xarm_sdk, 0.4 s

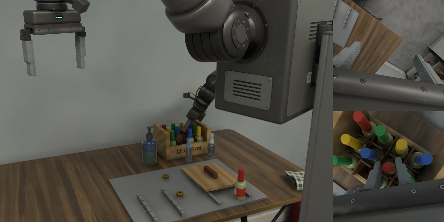R 696 -379 860, 46 19 -87, 38 -92 0, 29. L 368 445 1300, 0 0 -100, 0 100 0, 110. Base. Camera -358 850 1441, 66 -69 -29, -72 -69 0
right.set_servo_cartesian([696.3, -378.9, 860.3, -179.9, -29.7, 22.4])
right.set_gripper_position(221)
left.set_servo_cartesian([367.9, 445.3, 1300.0, -180.0, 0.0, 180.0])
left.set_gripper_position(850)
base.move(0.0, 0.0, 0.0)

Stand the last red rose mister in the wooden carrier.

right.set_servo_cartesian([688.4, -375.1, 906.7, -179.9, -29.8, 24.4])
left.set_servo_cartesian([367.5, 445.6, 1300.1, -180.0, 0.0, 180.0])
